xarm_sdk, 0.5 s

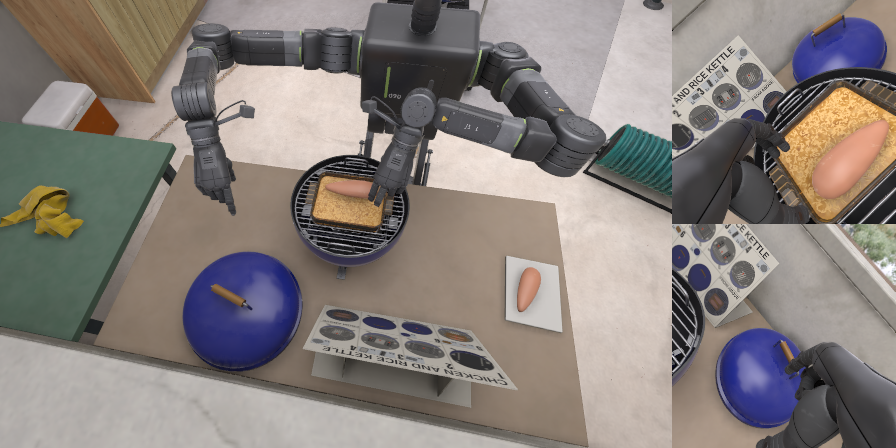R 491 -393 303, 0 0 -100, 94 34 0, 57, tips 15 -2 124, 15 96 126, 7 44 74, -10 40 66, -22 39 59. L 381 -40 269, -16 -8 -98, -97 20 14, 65, tips 15 -7 124, 24 -87 126, 7 -87 125, -10 -40 66, -22 -39 59. Base. Camera 858 -40 973, -44 -12 -89, -20 98 -3
right.set_servo_cartesian([491.1, -393.5, 302.8, -180.0, -0.1, 109.9])
right.set_gripper_position(507)
right.move_thumb(14.8, -2.4, 124.5)
right.move_index(15.0, 95.7, 125.9)
right.move_middle(6.6, 43.9, 73.9)
right.move_ring(-9.6, 40.0, 65.8)
right.move_little(-21.5, 39.4, 59.4)
left.set_servo_cartesian([381.4, -39.5, 269.4, 171.9, -6.2, -101.0])
left.set_gripper_position(578)
left.move_thumb(15.1, -6.9, 124.4)
left.move_index(24.2, -87.2, 125.5)
left.move_middle(6.6, -87.1, 125.1)
left.move_ring(-9.8, -40.2, 66.1)
left.move_little(-21.5, -39.0, 59.4)
base.move(0.0, 0.0, 0.0)

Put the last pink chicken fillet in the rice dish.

right.set_servo_cartesian([491.1, -393.6, 302.7, -180.0, -0.1, 109.8])
right.set_gripper_position(506)
right.move_thumb(14.7, -1.5, 124.5)
right.move_index(15.0, 95.1, 125.8)
right.move_middle(6.6, 43.7, 73.4)
right.move_ring(-9.7, 39.9, 65.6)
right.move_little(-21.3, 39.3, 59.0)
left.set_servo_cartesian([407.7, 80.7, 256.1, 173.9, -5.0, -123.7])
left.set_gripper_position(581)
left.move_thumb(15.3, -6.5, 124.4)
left.move_index(24.2, -87.4, 125.5)
left.move_middle(6.5, -87.4, 125.1)
left.move_ring(-9.9, -40.3, 65.7)
left.move_little(-21.3, -39.0, 59.4)
base.move(-0.1, 0.1, 0.0)
